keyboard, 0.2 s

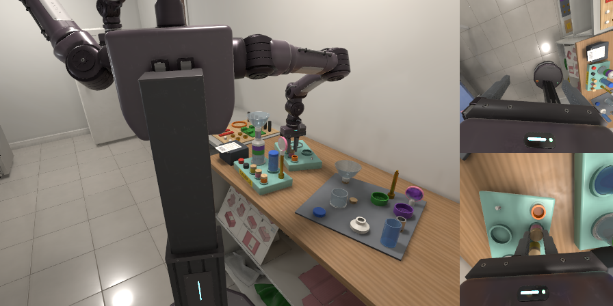R 269 583 1187, 0 100 0, -96 0 -29, 26. L -452 156 1166, 0 100 0, 99 0 12, 110. Base. Camera 662, -2 44 90, 100 5 0

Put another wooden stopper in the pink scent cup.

R> z16
